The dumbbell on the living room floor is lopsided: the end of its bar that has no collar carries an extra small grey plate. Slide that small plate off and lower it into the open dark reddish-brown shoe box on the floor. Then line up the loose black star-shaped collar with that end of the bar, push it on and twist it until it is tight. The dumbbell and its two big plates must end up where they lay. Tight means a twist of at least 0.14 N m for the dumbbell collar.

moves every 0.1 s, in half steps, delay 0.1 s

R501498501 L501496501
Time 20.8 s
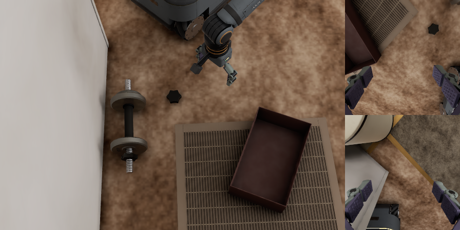C565 R342778501500600500428500569106e397737558 L514798426500600500428500569106e570710476

L490496505500496503500
L471498511502490510500
L444498516503484517500
L421498519505478524500
L406498521505472527500
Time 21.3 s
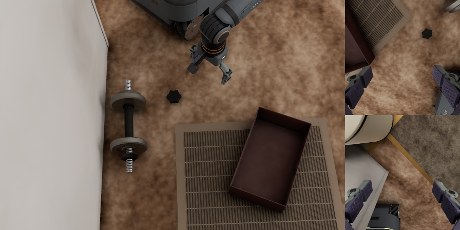C565 R342778501500600500428500569106e397737558 L505798428491600502423492563106e569720478

R499498501 L402500523508470527500
L397500521509468528500
L396500520509470528500
L396500520509470528500
L396502520509470528500
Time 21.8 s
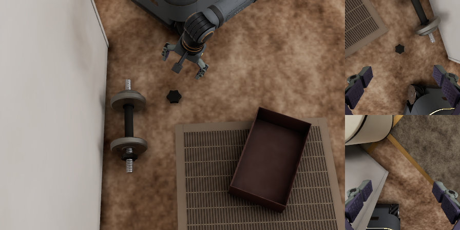C565 R342778501500600500428500569106e397737558 L482799432470595504414471541106e560740484

L397502519509468528500
L397500519511468527500
L397500519511468527500
L394500519511470527500
L397500519509470528500
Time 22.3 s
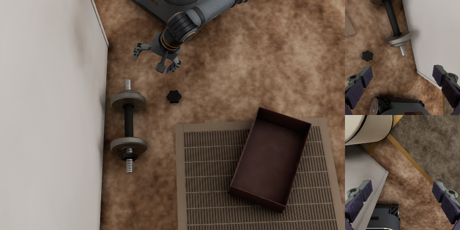C565 R342778501500600500428500569106e397737558 L459800437450587502415450516106e546755491

L399498517509470528500
L414498515508474524500
L431498512508478518500
L456498508503486511500
L479498505
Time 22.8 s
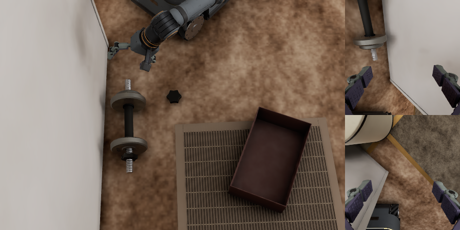C565 R342778501500600500428500569106e397737558 L440800440437577497423437497106e534763499

L494498503500498503500
L501498501
hold
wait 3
L501496501
hold
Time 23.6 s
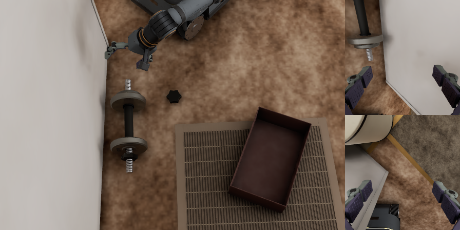C565 R342778501500600500428500569106e397737558 L439800440436577497424436496106e533764499

hold
hold
R501500501 L500500500
R501506501e500506500 L500506500e497508500
R501516501e500518500 L500516500e497520500
R500530500e499532499 L500530500e497534500
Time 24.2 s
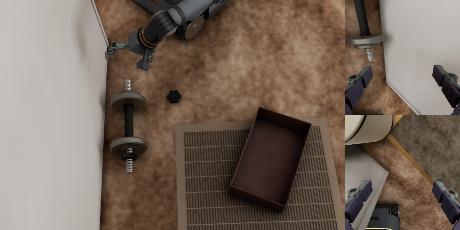C565 R342779501500600500428500569106e397737558 L439801440436577497424436496106e533764499

R500544500e499542499 L500542500e497546500
R500556500e500550500 L500554500e496552502
R501562501e501554501 L501562501e496554504
R501558501e501552501 L501558501e497552503
R501550501e500550500 L501552501e497550503
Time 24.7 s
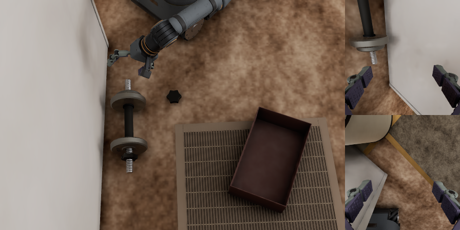C565 R342792501500600500428500569106e397749558 L440814440436577497424436496106e533776500

R501544501e499546499 L500544500e497550500
R501544501e499548499 L500544500e497550500
R500546500e499548499 L500544500e497550500
R499548501e499548499 L500546500e497550500
R499548501e499548499 L500548500e497550500
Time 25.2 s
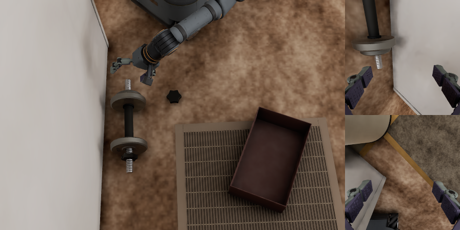C565 R342802501500600500428500569106e397758558 L440824440436577497424436496106e533785499

R500546503e500548500 L500546500e497550500
R501546501e500548500 L499548501e497550500
R501546501e500548500 L500546503e497550500
R500548500e499548499 L501546501e499550501
R500548500e499548499 L501546501e500550500
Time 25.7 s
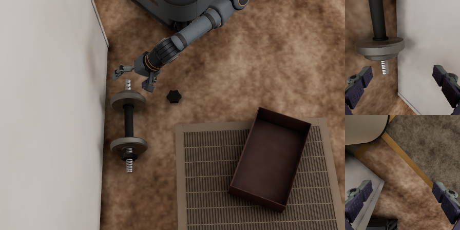C565 R342814501500600500428500569106e397772558 L439836440436577497424436496106e533798500

R500542500e499548499 L500542500e499550499
R501532501e499544499 L500534500e500546497
R500518500e499530499 L500518500e500532497
hold
R500500500
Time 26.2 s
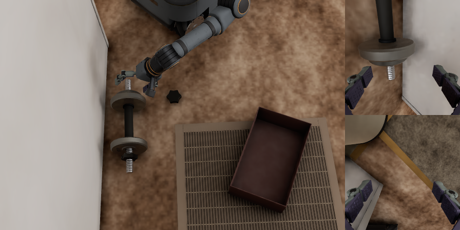C565 R342821501500600500428500569106e397780558 L439843440436576497424436496106e533807499

hold
hold
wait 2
L500522500
L497544500
L496570502
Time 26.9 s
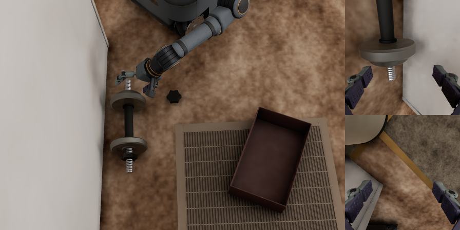C565 R342821501500600500428500569106e397780558 L439845440436577497424436496106e533807499

L493578502
L487572502
L479558499499498499500
L474542498
L476532499
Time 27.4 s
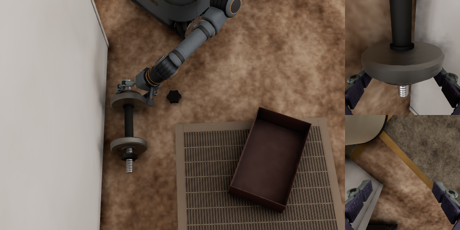C565 R342821501500600500428500569106e397780558 L436862440436577496423436496106e525810503

L486516500
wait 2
L500498500
hold
L500498500500500500460
L500498500500500500460
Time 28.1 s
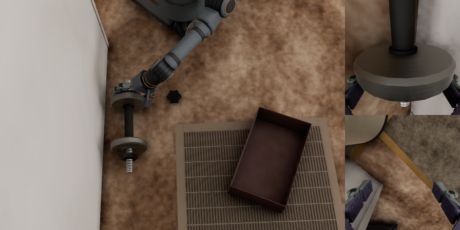C565 R342821501500600500428500569106e397780558 L434864440436577496423436496106e522810504

L500498500500500500460
L500498500500500500460
L500498500500500500460
L500498500500500500490
L501498501500500500490
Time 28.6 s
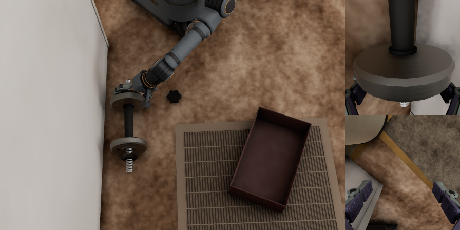C565 R342821501500600500428500569106e397780558 L434864440436577496423436496096e522810504

L506496511500500500490
L511492524
L512492539
L513494548501502501500
L510494553503504503500
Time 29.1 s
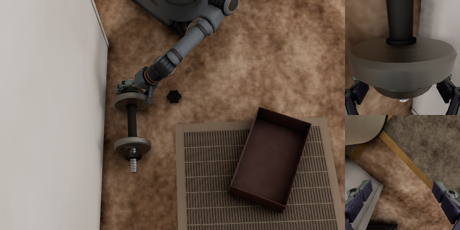C565 R342821501500600500428500569106e397780558 L437864446437577496423437495096e527811508

L506494555506504503500
L503492558506504503500
L498492561507506501500
L497486558509508503500
L496478554510510501500
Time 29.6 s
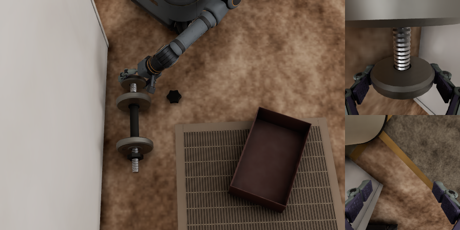C565 R342821501500600500428500569106e397780558 L437864459436577502423436495095e530813516

L498468542513512501500
L497458530514512502500
L502462516
hold
hold
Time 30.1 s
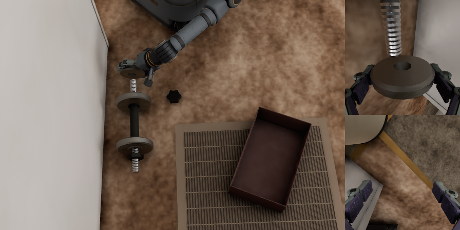C565 R342821501500600500428500569106e397780558 L437859466436576513423436495095e531812516

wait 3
L499492499
hold
L499492499
hold
hold
L528488505501514496500
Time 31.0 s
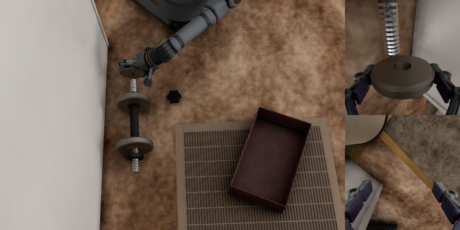C565 R342821501500600500428500569106e397780558 L437858465436576513423436495095e531812515

L557482510503528491500
L592474507501544487500
L613468500498554484500
L625466484492560482500
L626464468490560482500
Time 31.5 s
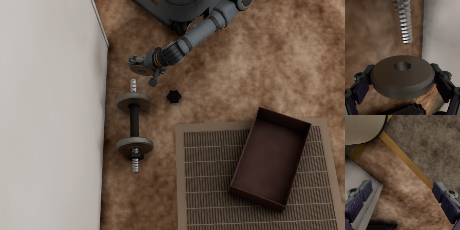C565 R342821501500600500428500569106e397780558 L453855466448580529420443517095e543806504

L623464454487556482500
L620464446485554483500
L617464437481552485500
L614464432481550485500
L612464427480548484500
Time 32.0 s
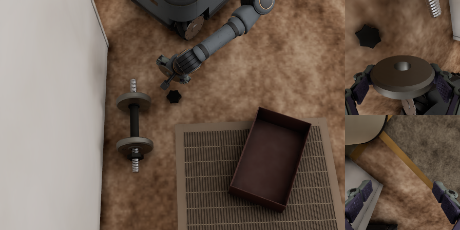C565 R342821501500600500428500569106e397780558 L480848455473589536429456556095e555792489

L611464426480548484500
L611464423481548485500
L609462422481550485500
L609464422481550482500
L609462422482550481500
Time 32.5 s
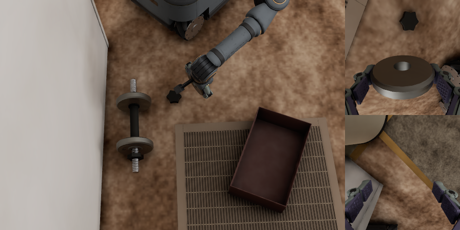C565 R342821501500600500428500569106e397780558 L504842438496596528452473584095e562777480

L609464422484548479500
L609464419484548479500
L608466418482548478500
L609468416484550476500
L609470416485550475500
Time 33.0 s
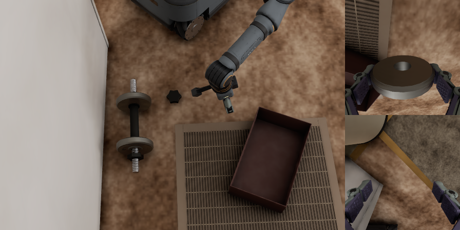C565 R342821501500600500428500569106e397780558 L528836420519597513485490598095e566766476

L608472415487550476500
L608474415487550476500
L608478412486550474500
L606484413486550474500
L606488413486550474500
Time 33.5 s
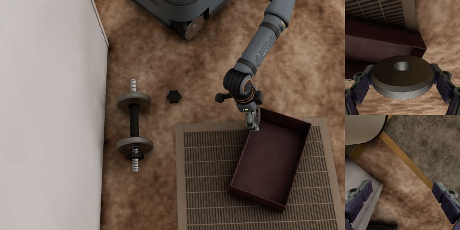C565 R342821501500600500428500569106e397780558 L550833403535593495519498598095e567762475

L605496415485550475500
L601502419485550475500
L583508433487544479500
L564506450490534485500
L536500471493520490500
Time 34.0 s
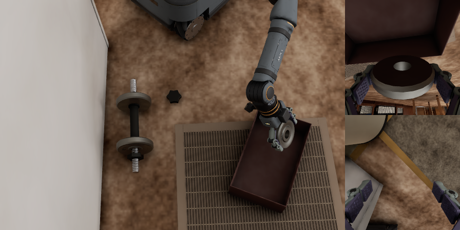C565 R342821501500600500428500569106e397780558 L573835383545584469556500583095e567764476

L518494487
hold
hold
hold
hold
hold
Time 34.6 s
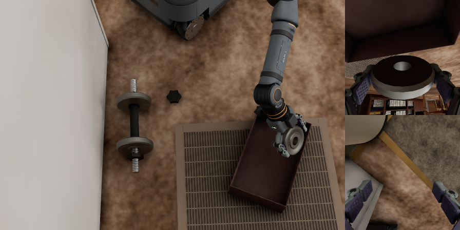C565 R342821501500600500428500569106e397780558 L576836380545582465561500579095e566765477

L501488501
L501486501500502500500
hold
hold
hold
L500516503
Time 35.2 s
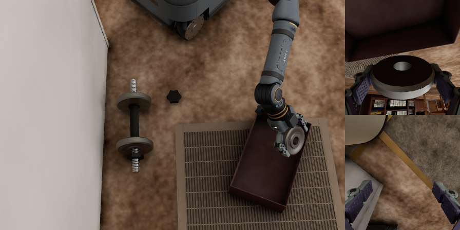C565 R342821501500600500428500569106e397780558 L577836380545582464562500579095e567764476

L500544503
L499580504
L496594504
L495600506
L493592504
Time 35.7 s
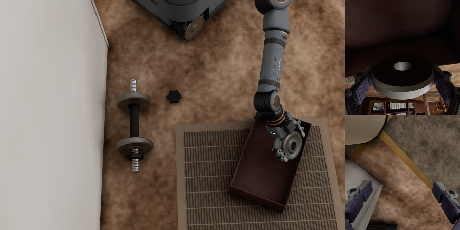C565 R342821501500600500428500569106e397780558 L577853381545582465562500579095e557779477

L493572504
L490548505
L486528509
L481518512
L478516518
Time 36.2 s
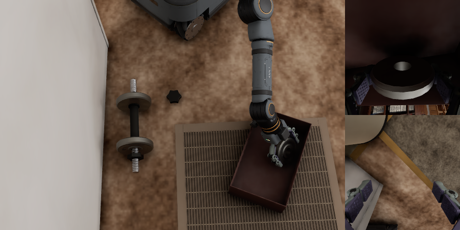C565 R342821501500600500428500569106e397780558 L575866382546581464562500579096e548785476

L478522518
L483524515
L485516510
L490508507
hold
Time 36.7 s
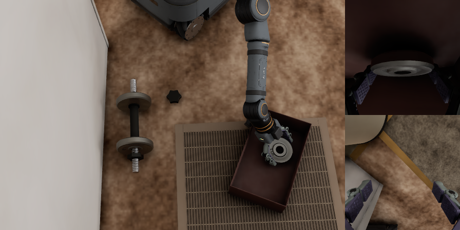C565 R342821501500600500428500569106e397780558 L571872385546581464562500579095e546788478

hold
hold
hold
L500498500501498501511
hold
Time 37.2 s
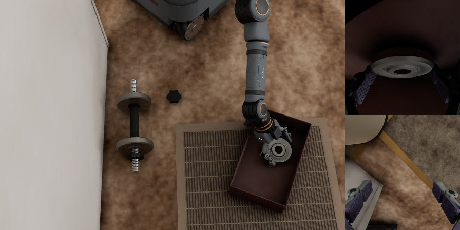C565 R342821501500600500428500569106e397780558 L571872385546581464562500579096e545788478

hold
hold
L500486503
L501468501
L501444501
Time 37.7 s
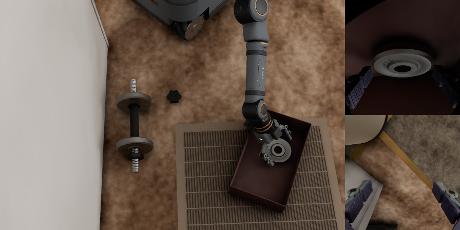C565 R342821501500600500428500569106e397780558 L571871385545582465561500579106e545788477

L500426500
L500412500
L500404500
L500408500
L499424501
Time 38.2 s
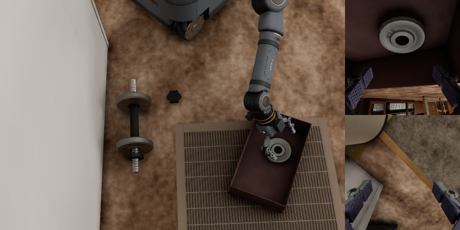C565 R342821501500600500428500569106e397780558 L571852385546582464561500579106e561778480

L501448501
L501472501
hold
hold
hold
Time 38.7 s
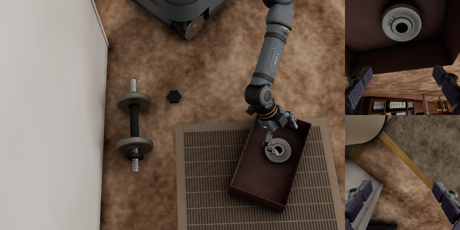C565 R342821501500600500428500569106e397780558 L571846385545582465561500579106e565772479

hold
hold
L500500503
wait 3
L489490514502486504469
L478484529503470508500
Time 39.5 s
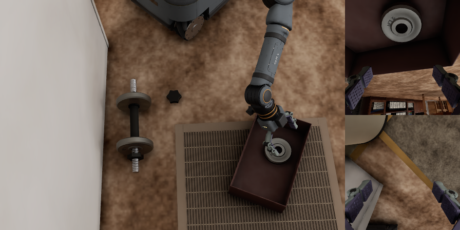C565 R342821501500600500428500569106e397780558 L571846386546582466560500580106e565772479

L463474545506450514500
L456470558509436520500
L451470564511428524500
L450470565511426524500
L447474565511426524500
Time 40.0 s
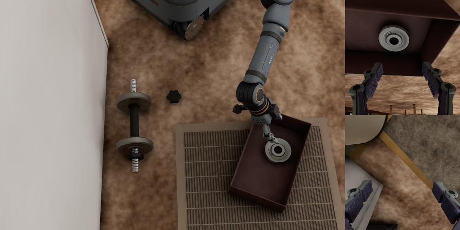C565 R342821501500600500428500569106e397780558 L561841398543590492517501599075e563771477

L447476565513426524500
L447482565516424524500
L445486564518424522500
L442490564519426521500
L441494563520426522500
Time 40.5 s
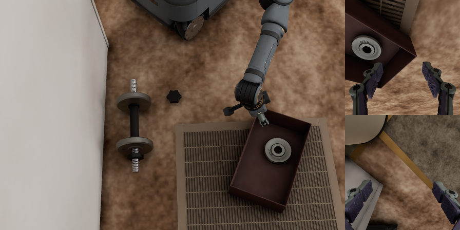C565 R342821501500600500428500569106e397780558 L549838412522595522461488591075e562769475

L441498560522426521500
L441502560526426519500
L439504556527426518500
L439506553530428518500
L439508547530428515500
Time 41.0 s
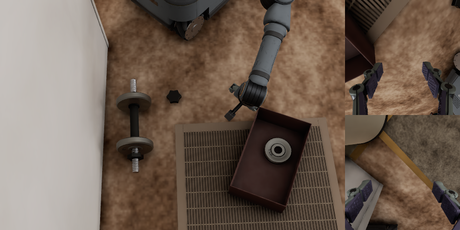C565 R342821501500600500428500569106e397780558 L535838425490590543422466552075e563769476

L438512546533428515500
L438514543534428513500
L439516539534428513500
L439516533536430512500
L437516529537430510500
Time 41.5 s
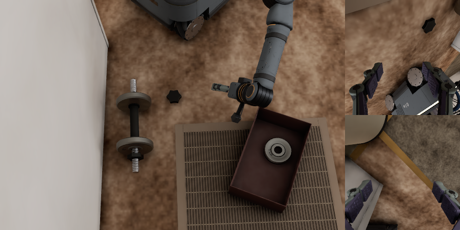C565 R342821501500600500428500569106e397780558 L521842434455574550413452494075e566772479

L436518527540430510500
L436518525540432510500
L436520522540432510500
L434520520540432510500
L434522520541432509500
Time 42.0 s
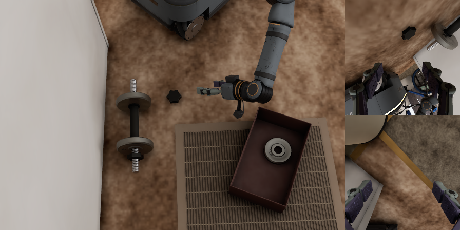C565 R342821501500600500428500569106e397780558 L507847439427556538435457438075e569776485

L433520519541434509500
L433520519543434510500
L433520519543434510500
L437520520543434510500
L441518522541436509500
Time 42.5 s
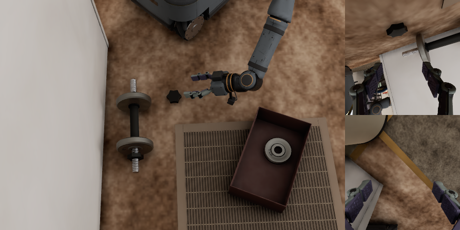C565 R342821501500600500428500569106e397780558 L491852444410542513478481404075e572780495

L452514518534446507500
L465510514526460505500
L482504508514476502500
hold
hold
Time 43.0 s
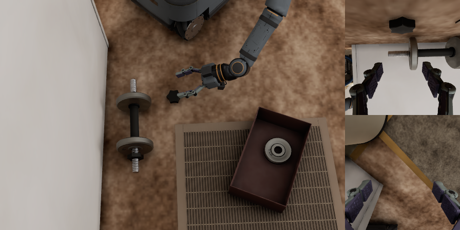C565 R342821501500600500428500569106e397780558 L484855446408538493507499400075e574782502

L500498500500500500500
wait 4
L494516500
L487536499
L480558498
L477568498
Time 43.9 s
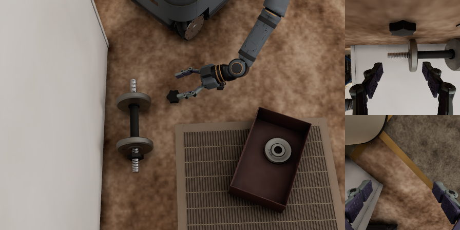C565 R342821501500600500428500569106e397780558 L483859446407537493507500400075e569790505

L477568498500500500500
L480558498
L484542499
L492528500
L494514500
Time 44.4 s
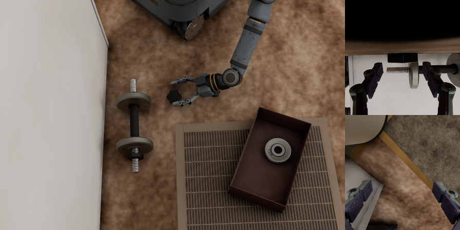C565 R342821501500600500428500569106e397780558 L478872446407537494507500400075e558800507

L499504501501500499500
hold
hold
hold
L500498500500500500460
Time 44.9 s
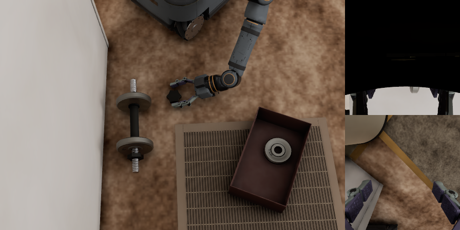C565 R342821501500600500428500569106e397780558 L478874446407537494507500400075e556801507

L500498500500500500460
L500498500500500500460
hold
L500498500499500501460
L500498500499500501460
L500498500500500500490
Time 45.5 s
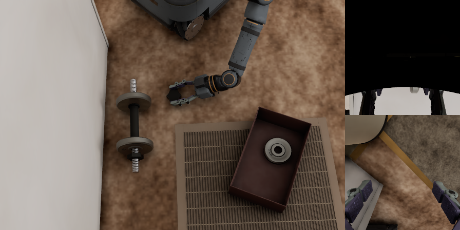C565 R342821501500600500428500569106e397780558 L478874446407537494507500400055e556801507

L500498500500500500490
L500490500500500500490
L500474500
L501454499
L501436499
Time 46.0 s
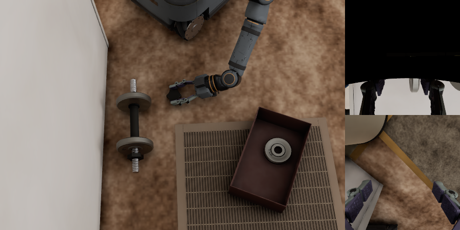C565 R342821501500600500428500569106e397780558 L478871446407537494507500400054e559799507

L500438500
L499458501
hold
hold
hold
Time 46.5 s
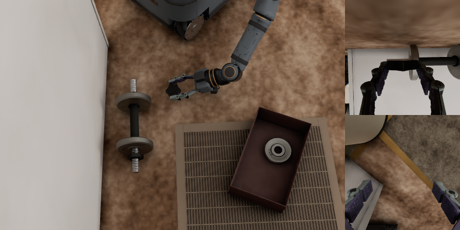C565 R342821501500600500428500569106e397780558 L478862446407537494507500400054e565794506

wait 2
R501496501 L500496500
R501488501e500488500 L500488500e499490501
R500476500e500476500 L500474500e499476501
R500460500e500460500 L500460500e499462501
R500450500e499452499 L500450500e503452500
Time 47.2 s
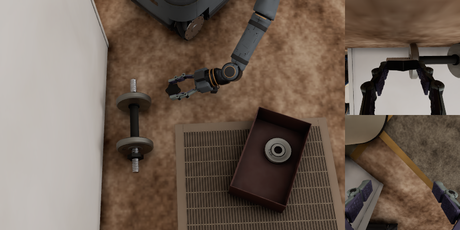C565 R342819501500600500428500569106e397777558 L478860446407537494507500400054e565790506

R501438501e499448499 L500438500e508444497
R499438501e499448499 L500438500e508442497
R499446501e500450500 L501446501e503450500
R499452501e500452500 L501452501e499454501
R501452501e500452500 L500450500e499454501
